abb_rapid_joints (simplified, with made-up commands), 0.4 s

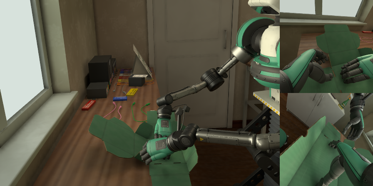R joints 41 22 -52 78 69 -60 -59, 485 -9 764, 11 1 -99, 3 100 2, 96, tips 14 -29 113, 21 120 115, 3 122 114, -12 123 111, -29 119 91. L joints 31 49 -45 95 65 -31 39, 535 138 835, 1 -65 -76, -100 -1 0, 47, tips 15 -16 125, 21 -78 125, 4 -78 125, -12 -79 122, -28 -81 109. Torso joints 287. Base. Camera 571 1081 1371, 1 -96 -30, -100 0 -5
T_ROB_R: MoveAbsJ [40.9,22.1,-52.3,77.6,69.0,-60.0,-59.0], v10, fine, tool0;
T_ROB_R: g_MoveTo 96.0;
T_ROB_R: Set_thumb [13.6,-28.8,113.3];
T_ROB_R: Set_index [20.7,120.4,114.7];
T_ROB_R: Set_middle [3.4,122.3,114.4];
T_ROB_R: Set_ring [-12.3,122.9,111.3];
T_ROB_R: Set_little [-28.8,118.6,90.7];
T_ROB_L: MoveAbsJ [30.5,48.5,-44.9,94.6,64.9,-31.4,39.4], v10, fine, tool0;
T_ROB_L: g_MoveTo 47.2;
T_ROB_L: Set_thumb [14.9,-15.6,124.5];
T_ROB_L: Set_index [21.0,-77.8,125.3];
T_ROB_L: Set_middle [4.1,-77.9,125.3];
T_ROB_L: Set_ring [-12.5,-78.5,121.5];
T_ROB_L: Set_little [-27.5,-80.6,109.4];
Set_torso [286.9];
Set_base [0.0,0.0,0.0];

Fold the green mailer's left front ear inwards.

T_ROB_R: MoveAbsJ [40.4,21.8,-52.3,75.7,69.9,-59.4,-60.8], v20, fine, tool0;
T_ROB_R: Set_thumb [14.6,-24.8,115.4];
T_ROB_R: Set_index [20.9,117.7,116.2];
T_ROB_R: Set_middle [3.6,119.6,116.4];
T_ROB_R: Set_ring [-12.3,123.0,111.3];
T_ROB_R: Set_little [-28.8,118.5,90.7];
T_ROB_L: MoveAbsJ [30.4,52.7,-43.4,92.7,76.3,-31.1,29.6], v150, fine, tool0;
T_ROB_L: Set_thumb [15.0,-15.7,124.5];
T_ROB_L: Set_index [21.0,-78.2,125.3];
T_ROB_L: Set_middle [3.8,-77.9,125.2];
T_ROB_L: Set_ring [-12.5,-78.4,121.5];
Set_base [0.0,0.1,0.0];
